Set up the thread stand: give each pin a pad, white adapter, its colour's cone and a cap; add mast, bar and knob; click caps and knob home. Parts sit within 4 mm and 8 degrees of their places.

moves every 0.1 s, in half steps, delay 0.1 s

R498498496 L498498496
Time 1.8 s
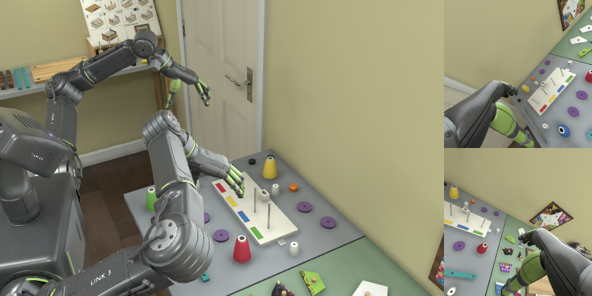C533 R491665450500600500598500520096t515488623i521606624m504606625r487607622l472604602e481628369 L470655544501600500402501480096t515512623i521394624m504394625r487393622l472396602e379640541

Lm500502500
Li498500500m500519499r500511501l500502501
R498498499 L498496499i496500500m500544485r500542494l502524507
Li495500500m501555462r502563467l506554496
Lm502540457r503550448l507561468
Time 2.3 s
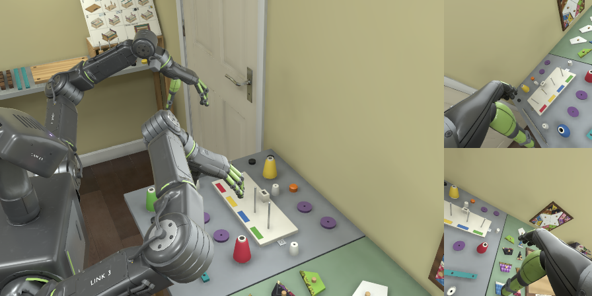C533 R491665450500600500598500520096t515488623i521606624m504606625r487607622l472604602e481628369 L470655544500600500402500480091t515512623i519395624m504417622r487410622l472403606e379640541

Li498500500m502517469l505538455
Lm501504488l501511465
Lm500501494l500500486
Lm500500495r500500495l501500495
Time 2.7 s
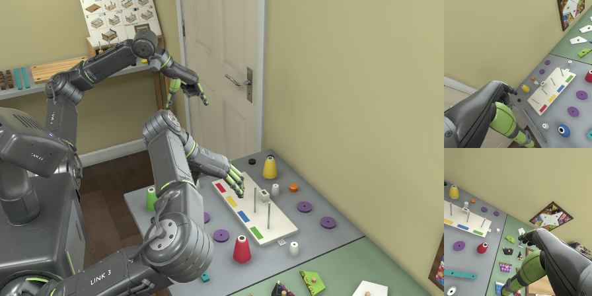C533 R491665450500600500598500520096t515488623i521606624m504606625r487607622l472604602e481628369 L470655544500600500402500480071t515512623i516395624m506456579r490460571l479462566e379640541

Rm500498500 Ll501499497
Ri498500500m500481499r500489501l500498501 Lr500500498l501500498
Ri496500500m500456485r500458494l502476507 Lr500500499l500499499
Ri495500500m502445462r502437467l506446496
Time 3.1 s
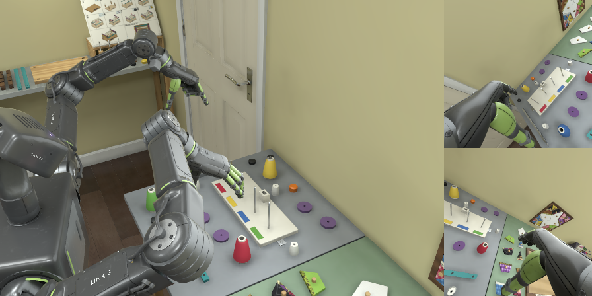C533 R491665450500600500598500520096t515488623i521606624m504600625r487604622l472604603e481628369 L470655544500600500402500480072t515512623i515394624m506456574r490460567l479462560e379640541

Rm502460456r503450448l507439468
Ri498500500l505462455
Rl501489465
Rm500499494l500500486
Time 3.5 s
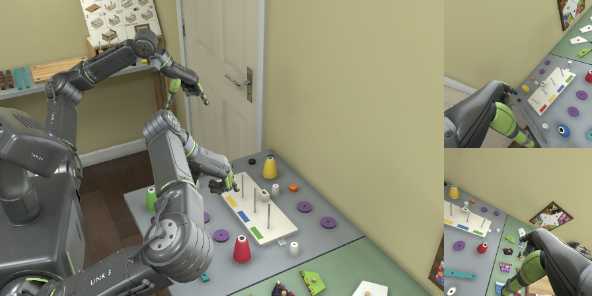C533 R491665450500600500598500520071t515488623i516604624m506544581r490540575l479538577e481628369 L470655544500600500402500480072t515512623i515394624m506456574r490460566l479461560e379640541

Rm500500495r500501495l501500495
Rl501501497 B500504502
Rl500501497 B501514508
Rl500501499 B502527516
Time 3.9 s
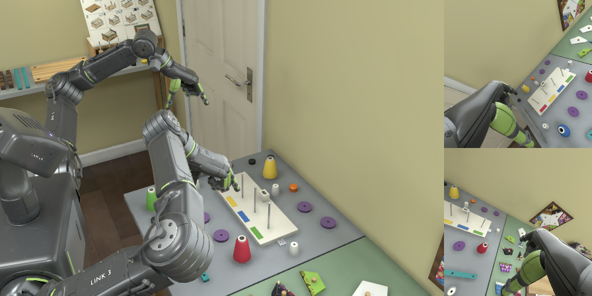C533 R491665451500600500598500520072t515488623i515605624m506544574r490540567l479538561e481628370 L470655544500600500402500480072t515512623i515394624m506456574r490460566l479461560e379640542

B502538523
B502545527
B502547528
B502543526
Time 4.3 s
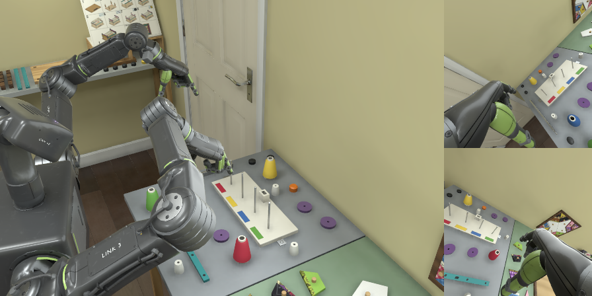C533 R486665472500600500597500526072t515488623i515606624m506544574r490541566l479539560e481628391 L460655564500600500404500473072t515512623i515394624m506456574r490460566l479461560e368640555

B502535521
B501523515
B501511507
B507505509
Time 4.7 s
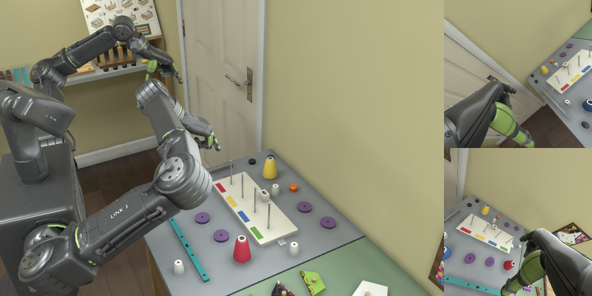C533 R479665494500600499595500532072t515488623i515606624m506544574r490541566l479539560e480628411 L446655584501600499406501467072t515512623i515394624m506456574r490460566l479461560e357640569

B520508520
B533516534
B539520540
B537519537
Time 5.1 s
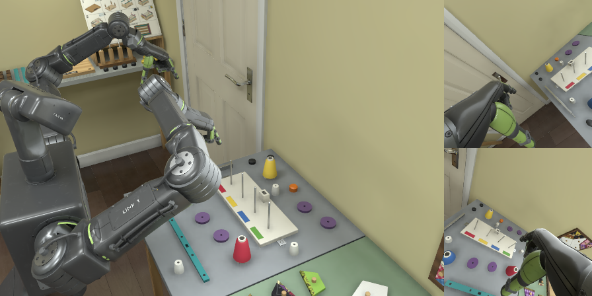C533 R481664502500600501593499538072t515488623i515605624m506544574r490541566l479539560e487628423 L443653590501600501408501462072t515512623i515394624m506456574r490460566l479461560e355640573

B527514526
hold
hold
hold
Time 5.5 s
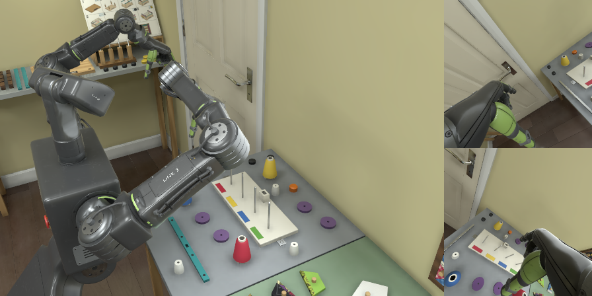C533 R487666524499600499589501545072t515488623i515606624m506544574r490541566l479539560e498628441 L442657609500600499411500454072t515512623i515394624m506456574r490460566l479461560e353640580

hold
hold
hold
hold
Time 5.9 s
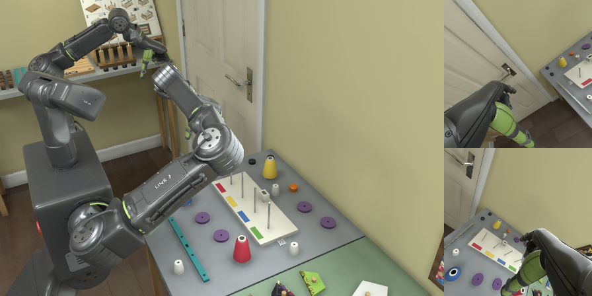C533 R485665520500600500589500545072t515488623i515606624m506544574r490541566l479539560e497628440 L441655605501600500411501455072t515512623i515394624m506456574r490460566l479461560e354640579

hold
hold
hold
L500498497
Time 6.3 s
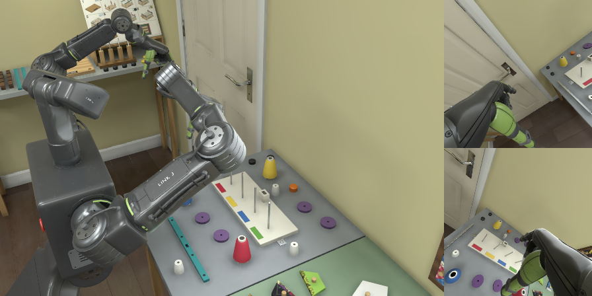C533 R486665521500600500589500545072t515488623i515606624m506544574r490541566l479539560e497628440 L441655606500600500411500455072t515512623i515394624m506456574r490460566l479461560e354640579

R499502502500500503500
R493504503503500507500
R487506505506502512500e501502498
R478510507512504518500e502500497
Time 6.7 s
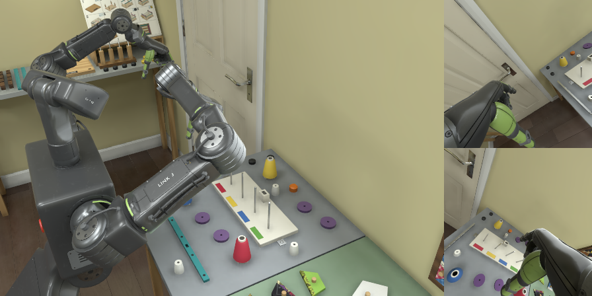C533 R485666521498600501589502545072t515488623i515606624m506544574r490541566l479539560e497629440 L441655606500600500411500455072t515512623i515394624m506456574r490460566l479461560e354640579

R471512509514506525500e505504493
R466514513517508532500e506508495
R460516515518510537500e507510493
R451512517519512546500e510510490
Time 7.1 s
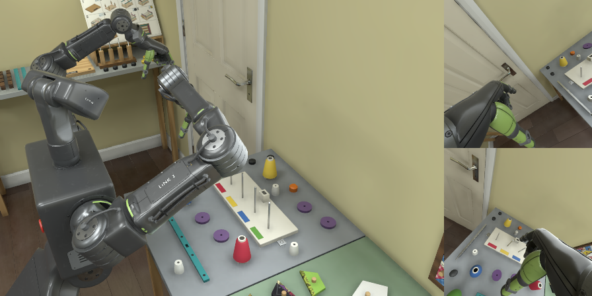C533 R479669525480597511590514542072t515488623i515606624m506544574r490541566l479539560e498630439 L441655606500600500411500455072t515512623i515394624m506456574r490460566l479461560e354640579

R444508517521516554500e513514489
R440502516522522562500e515516486
R438494515519526570500e513516485
R437482516517530576500e513518485
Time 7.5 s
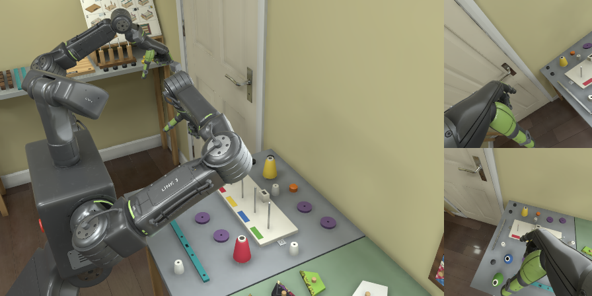C533 R466670530447580529583543535072t515488623i515606624m506544574r490541566l479539560e501633436 L441655606500600500411500455072t515512623i515394624m506456574r490460566l479461560e354640579

R441470517514536584500e514520483
R448458517510540593500e515520479
R458446517506544602500e516524477
R477434515503546610500e517530476
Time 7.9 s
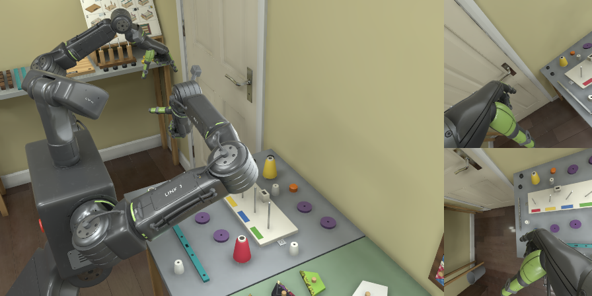C533 R452663535422534553551583523072t515488623i515606624m506544574r490541566l479539560e504636432 L441655606500600500411500455072t515512623i515394624m506456574r490460566l479461560e354640579

R498422513497548618500e518532471
R522412511492548629500e519538469
R553406505490548635500e520544465
R581410496489544640500e519550462
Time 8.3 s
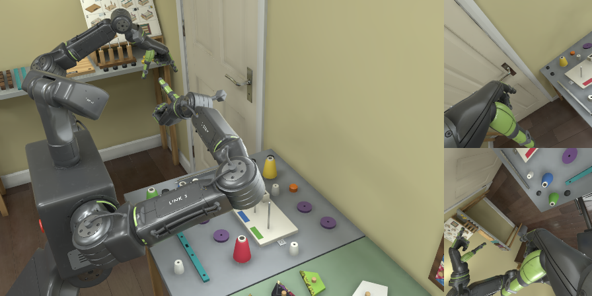C533 R453642540453467582463592515072t515488623i515606624m506544574r490541566l479539560e509645424 L441655606500600500411500455072t515512623i515394624m506456574r490460566l479461560e354640579

R605422486491540641500
R627438477491536641500
R639458466492532636500
R643478457492528632500
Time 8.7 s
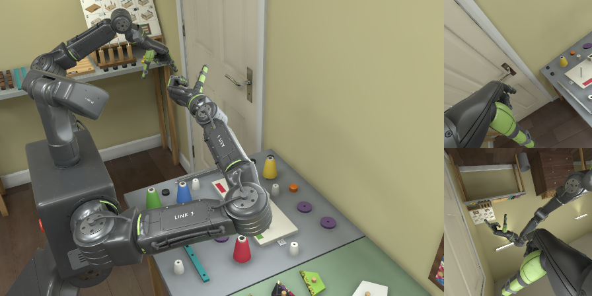C533 R476628538514459590409530528072t515488623i515606624m506544574r490541566l479539560e511653416 L441655606500600500411500455072t515512623i515394624m506456574r490460566l479461560e354640579

R643500447493526630500
R635524441497524625500e500560451
R621544436496524620500e498564452
R609560433495522617500e493554451
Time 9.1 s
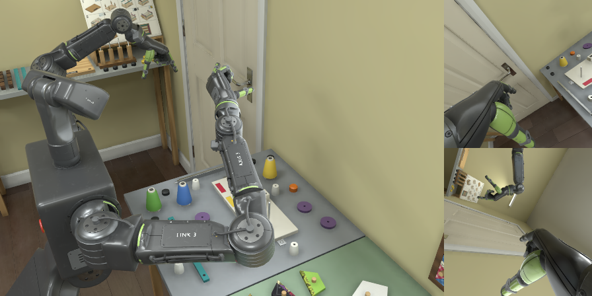C533 R508629528553500585429447545072t515488623i515606624m506544574r490541566l479539560e512664405 L441655606501600500411500455072t515512623i515394624m506456574r490460566l479461560e354640579

R593568428496520610500e489546453
R578580425494520606500e486544454
R563586425492520597500e484538450
R554590421490522591500e481532450
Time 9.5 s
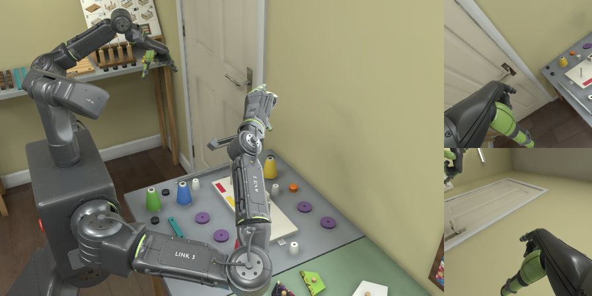C533 R531649511541553574507417556072t515488623i515606624m506544574r490541566l479539560e509677391 L441655606501600500411500455072t515512623i515394624m506456574r490460566l479461560e354640579

R546590415487524581500e479528451
R543592408482524573500e477522449
R542598400476524564500e476518451
R539596390472522554500e473514449
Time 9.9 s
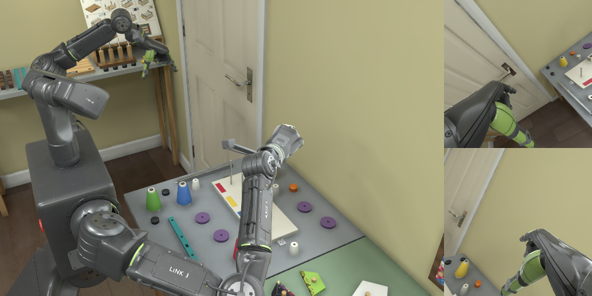C533 R539668495516575564555440557072t515488623i515606624m506544574r490541566l479539560e505681383 L441655606501600500411500455072t515512623i515394624m506456574r490460566l479461560e354640579

R535590385470518542500e471508450
R531582384467514533500e474504457
R523568391469510527500e477502464
R517556404473506520500e479498468
